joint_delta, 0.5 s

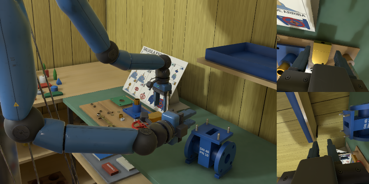R joints -9 -6 89 99 -38 -11, 539 -2 1045, 68 73 0, 0 0 -100, 25. L joints 37 26 54 0 -80 -3, 480 513 858, 0 0 -100, 55 -84 0, 66. Torso joints 819. Base. Camera 373 -938 1497, 0 93 -37, 100 1 2

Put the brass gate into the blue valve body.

R500500506493501509500 L500499508500493500500 T483 B500500500
